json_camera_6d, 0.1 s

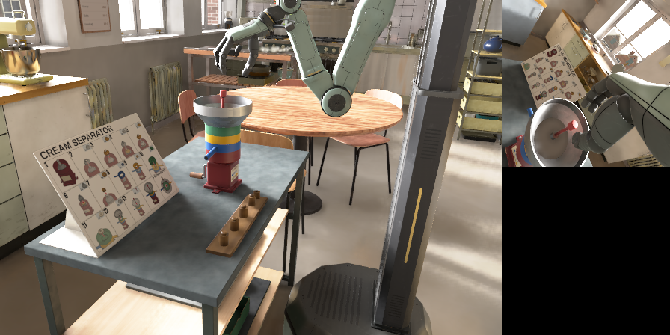R -54 -314 1244, -25 85 46, -94 -10 -34, 54, tips 19 20 148, 30 93 150, 8 93 150, -13 48 80. Base. Camera 599, 3 -93 -38
{"arm": {"position": [-0.054, -0.314, 1.244], "rotation": [0.245, 0.515, -0.822, -0.936, -0.096, -0.339], "gripper": 0.054, "thumb": [0.019, 0.020, 0.148], "index": [0.030, 0.093, 0.150], "middle": [0.008, 0.093, 0.150], "ring": [-0.013, 0.048, 0.080]}, "base": [0.000, 0.000, 0.000]}

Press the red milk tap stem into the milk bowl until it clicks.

{"done": true}
